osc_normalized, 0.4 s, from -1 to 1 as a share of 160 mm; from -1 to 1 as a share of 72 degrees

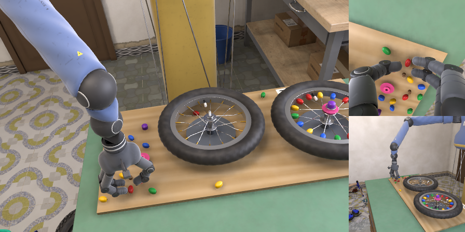R 793 -405 46, 0 1 -100, 12 -99 -1, 21, tips 0 -23 159, 15 21 160, -15 21 160. Camera 1359 -313 789, -74 9 -67, 22 97 -11

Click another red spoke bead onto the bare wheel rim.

[0.015, -0.015, -0.071, -0.001, -0.001, 0.025, 0.72, 0.000, 0.000, 0.000, 0.000, 0.000, 0.000, 0.000, 0.000, 0.000]
